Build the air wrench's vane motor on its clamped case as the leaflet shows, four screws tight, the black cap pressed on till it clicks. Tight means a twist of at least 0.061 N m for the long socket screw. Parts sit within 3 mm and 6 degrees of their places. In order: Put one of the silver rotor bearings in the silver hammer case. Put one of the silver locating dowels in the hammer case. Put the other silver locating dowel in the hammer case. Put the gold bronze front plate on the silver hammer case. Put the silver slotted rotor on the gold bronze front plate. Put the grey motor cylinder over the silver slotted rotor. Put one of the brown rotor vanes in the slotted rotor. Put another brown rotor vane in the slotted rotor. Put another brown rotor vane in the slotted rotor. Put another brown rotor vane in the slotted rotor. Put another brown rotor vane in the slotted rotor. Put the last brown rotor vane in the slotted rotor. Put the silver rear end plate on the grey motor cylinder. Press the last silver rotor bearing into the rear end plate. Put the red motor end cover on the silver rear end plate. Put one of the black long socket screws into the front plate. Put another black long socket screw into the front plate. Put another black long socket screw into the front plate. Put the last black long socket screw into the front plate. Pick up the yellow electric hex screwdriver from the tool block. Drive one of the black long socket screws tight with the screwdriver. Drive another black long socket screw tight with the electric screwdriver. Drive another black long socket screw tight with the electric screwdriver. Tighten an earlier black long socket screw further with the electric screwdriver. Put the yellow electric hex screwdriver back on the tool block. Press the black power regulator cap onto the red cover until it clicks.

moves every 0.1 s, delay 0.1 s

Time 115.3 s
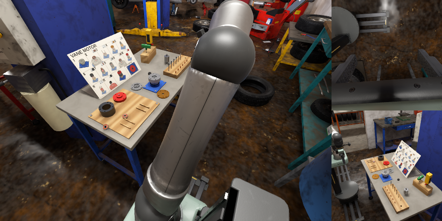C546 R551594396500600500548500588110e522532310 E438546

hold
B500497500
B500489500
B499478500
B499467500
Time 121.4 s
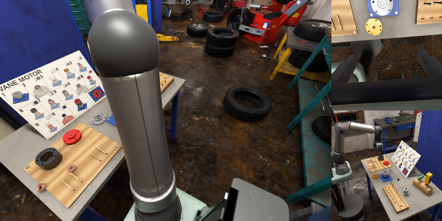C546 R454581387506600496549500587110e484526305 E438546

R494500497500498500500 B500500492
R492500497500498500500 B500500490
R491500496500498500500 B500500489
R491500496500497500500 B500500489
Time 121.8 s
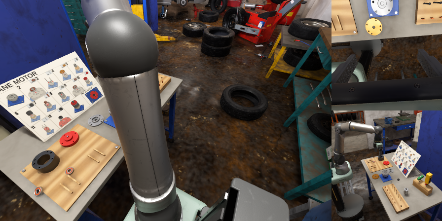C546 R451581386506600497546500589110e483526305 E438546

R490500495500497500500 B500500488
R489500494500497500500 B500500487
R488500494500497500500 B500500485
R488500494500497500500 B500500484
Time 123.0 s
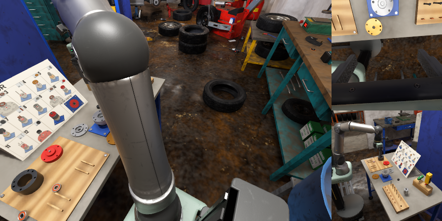C546 R433581376507600498531500595110e480525302 E438546

R484500488500495500500 B500500478
R484500487500495500500 B500500477
R484500488500496500500 B500499477
R483500487500495500500 B500499477
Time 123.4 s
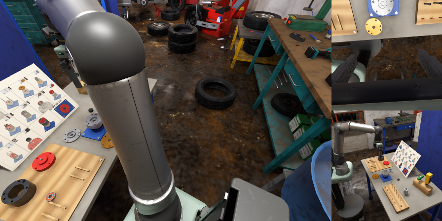C546 R426581370507600499524500597110e479525301 E438546

R484500486500495500500 B501500476
R484500486500495500500 B500500476
R483500486500495500500 B499499476
R486499486500495500500 B501500476
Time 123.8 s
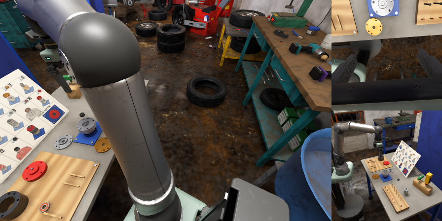C546 R418581364507600499517500599110e477525300 E438546

R484500485499495500500 B501500476
R484500484500495500500 B500499476
R486500485500495501500 B500499476
R485501484500495500500 B500500476
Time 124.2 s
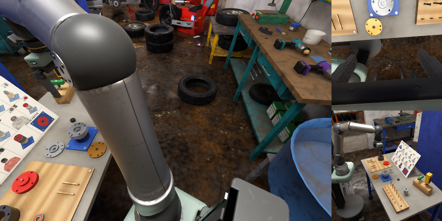C546 R411582357507600499509500600110e476525298 E438546

R487500484500496500500 B500500476
R486500484500496500500 B500499476
R487500484500495500500 B500499477
R488500484500495500500 B500500477
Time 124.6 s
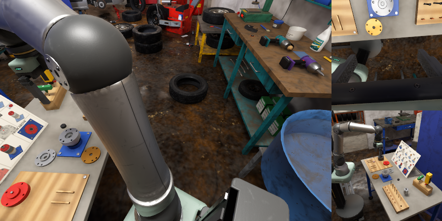C546 R405582350507600500502500600110e475525297 E438546

R489499484500496500500 B501500477
R488500485500496500500 B500500478
R489500485500495500500 B500499479
R491500484500495500500 B500500480
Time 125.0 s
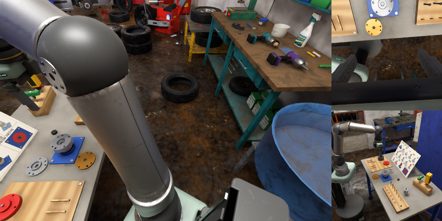C546 R400581343507600501495500600110e473525296 E438546

R490501485499496500500 B500500480
R491500486500497500500 B500500481
R491500487500496500500 B501499482
R492500487500496500500 B501500482
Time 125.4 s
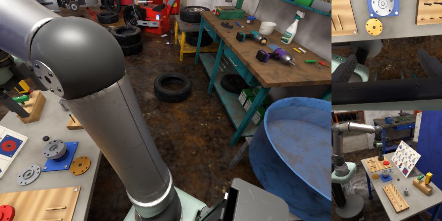C546 R397581337507600501490500599110e473525295 E438546

R493500488500497500500 B500500483
R494499487500497500500 B499500484
R494500488500497500500 B500500486
R494500489500497500500 B501500487
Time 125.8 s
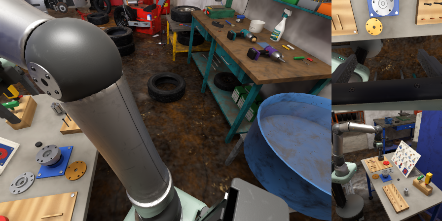C546 R393581332507600501484500599110e472525294 E438546

R495500490 B500499487
R496500491500498500500 B500499488
R497500492500498500500 B501500490
R495501493500498500500 B500500491
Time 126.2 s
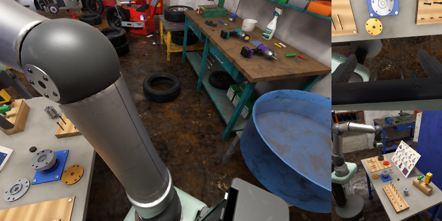C546 R391581327507600502481500598110e471525293 E438546

R498500494499498500500 B499500492
R498500494 B500500493
R497500495500499500500 B501500494
R498500497 B500500495
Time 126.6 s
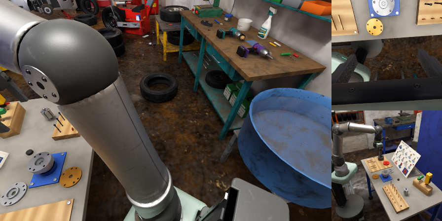C546 R390582325507600501478500598110e471525293 E438546

R499500498500499500500 B500500497
R499500498 B500500498
hold
hold
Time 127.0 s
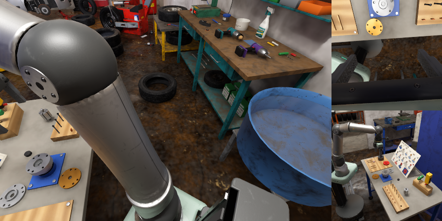C546 R389581324507600501478500597110e470525293 E438546

hold
R500500500
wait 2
E506500
E526500
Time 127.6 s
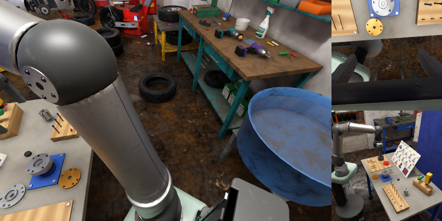C546 R390581324507600501478500598110e471525293 E439546

E556499
E589498
E617498
E635498
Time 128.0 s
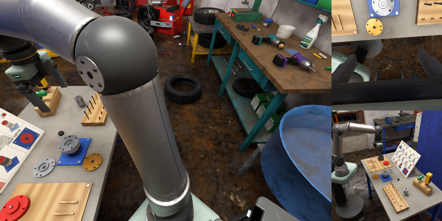C546 R426582354507600499511500599110e492525299 E458546

E642498
E635498
E617498
E587499
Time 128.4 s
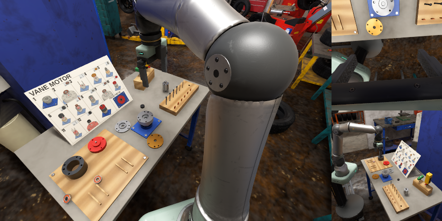C546 R508582374505600495565500576110e531525290 E492545

E552499
hold
hold
hold
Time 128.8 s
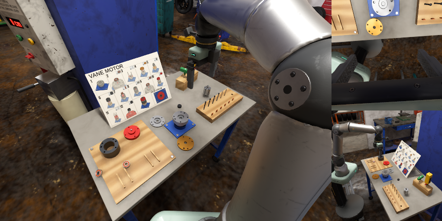C545 R533582370504600494577500563110e541525283 E502545

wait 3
R500499500
R498498499
R490501494500502500500
R479506488501503500460
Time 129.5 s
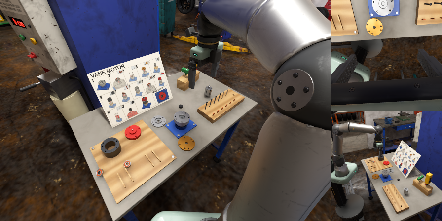C545 R533581369504600494578500563110e541525282 E502545

R469519483501504500460
R464532480501504501460
R462537479501504501470
R461537477501504501500
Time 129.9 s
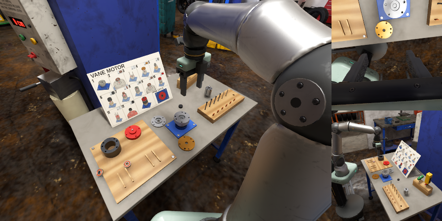C545 R519592361503600495582500558053e537523276 E502545

R460537478501504501500
R461537478500504500500
R461536478500504500500
R461537478501504501500
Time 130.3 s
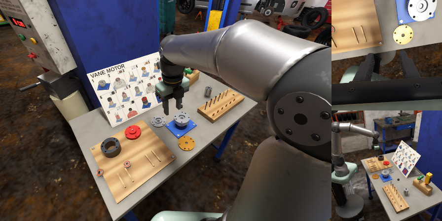C545 R501609351503600496585500553045e534523275 E502545

R461537478501504501500
R461537478501504501500
R461537479501504501500
R462536479501504501500
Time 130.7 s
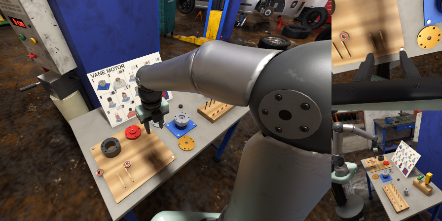C545 R485623343502600497588500548045e532524279 E502545

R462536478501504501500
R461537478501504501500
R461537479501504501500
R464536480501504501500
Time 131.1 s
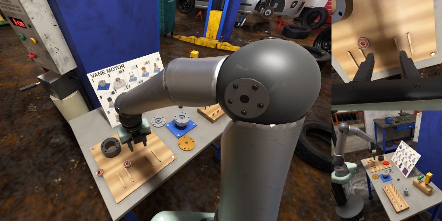C545 R466642332501600499591500541045e522530292 E502545

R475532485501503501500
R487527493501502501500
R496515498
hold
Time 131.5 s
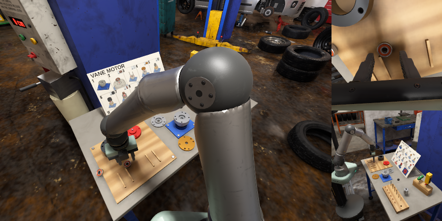C545 R456655327500600500593500538045e515534298 E502545

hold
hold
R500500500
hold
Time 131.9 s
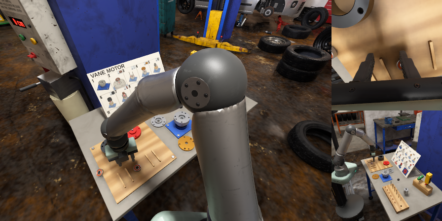C545 R456655327500600500593500538045e515534298 E502545

hold
R500499500
R502496499
R513490495
